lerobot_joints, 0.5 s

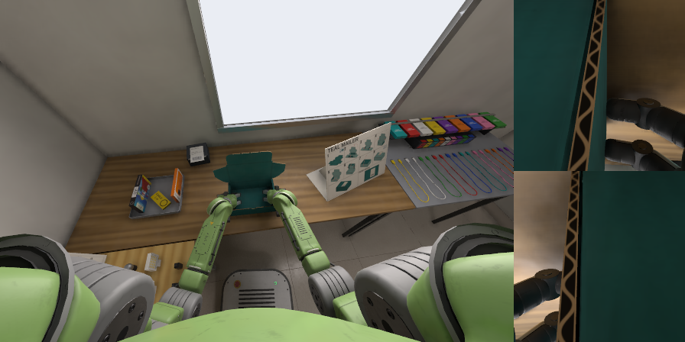R joints -15 -32 59 54 8 -52 -63, 527 -95 18, 58 9 -81, -8 100 5, 6, tips 19 -13 129, 18 9 126, -18 10 128, -18 -12 128. L joints -13 -22 25 85 8 -61 -55, 508 126 17, 60 -2 -80, -3 100 -5, 6, tips 18 11 129, 18 -11 129, -18 -11 129, -18 11 129. Torso joints 778. Base. Camera 100 -1 835, 58 -1 -82, -2 -100 0
{"right_j1.pos": -14.9, "right_j2.pos": -32.2, "right_j3.pos": 58.6, "right_j4.pos": 53.8, "right_j5.pos": 8.5, "right_j6.pos": -51.9, "right_j7.pos": -62.7, "right_grip.pos": 4, "right_thumb_x.pos": 18.6, "right_thumb_y.pos": -12.8, "right_thumb_z.pos": 128.8, "right_index_x.pos": 18.4, "right_index_y.pos": 8.8, "right_index_z.pos": 126.3, "right_middle_x.pos": -18.4, "right_middle_y.pos": 9.8, "right_middle_z.pos": 127.8, "right_ring_x.pos": -18.4, "right_ring_y.pos": -11.8, "right_ring_z.pos": 128.1, "left_j1.pos": -13.2, "left_j2.pos": -22.1, "left_j3.pos": 25.0, "left_j4.pos": 85.3, "left_j5.pos": 8.0, "left_j6.pos": -60.8, "left_j7.pos": -54.6, "left_grip.pos": 5, "left_thumb_x.pos": 18.4, "left_thumb_y.pos": 10.7, "left_thumb_z.pos": 128.7, "left_index_x.pos": 18.4, "left_index_y.pos": -11.2, "left_index_z.pos": 129.3, "left_middle_x.pos": -18.4, "left_middle_y.pos": -10.7, "left_middle_z.pos": 129.4, "left_ring_x.pos": -18.4, "left_ring_y.pos": 11.1, "left_ring_z.pos": 129.4, "t1.pos": 778.5, "forward.pos": 0.0, "left.pos": 0.0, "turn_left.pos": 0.0}

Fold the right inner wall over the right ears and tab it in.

{"right_j1.pos": -14.9, "right_j2.pos": -35.6, "right_j3.pos": 61.8, "right_j4.pos": 57.1, "right_j5.pos": 9.3, "right_j6.pos": -54.8, "right_j7.pos": -61.7, "right_grip.pos": 10, "right_thumb_x.pos": 18.6, "right_thumb_y.pos": -17.2, "right_thumb_z.pos": 129.0, "right_index_x.pos": 18.4, "right_index_y.pos": 13.0, "right_index_z.pos": 126.5, "right_middle_x.pos": -18.4, "right_middle_y.pos": 14.0, "right_middle_z.pos": 127.7, "right_ring_x.pos": -18.4, "right_ring_y.pos": -15.9, "right_ring_z.pos": 127.9, "left_j1.pos": -14.9, "left_j2.pos": -23.7, "left_j3.pos": 27.7, "left_j4.pos": 88.1, "left_j5.pos": 7.1, "left_j6.pos": -66.7, "left_j7.pos": -48.3, "left_grip.pos": 11, "left_thumb_x.pos": 18.4, "left_thumb_y.pos": 15.3, "left_thumb_z.pos": 128.3, "left_index_x.pos": 18.4, "left_index_y.pos": -15.8, "left_index_z.pos": 129.6, "left_middle_x.pos": -18.4, "left_middle_y.pos": -14.9, "left_middle_z.pos": 128.9, "left_ring_x.pos": -18.4, "left_ring_y.pos": 16.1, "left_ring_z.pos": 129.6, "t1.pos": 779.0, "forward.pos": 0.1, "left.pos": 0.1, "turn_left.pos": 0.0}
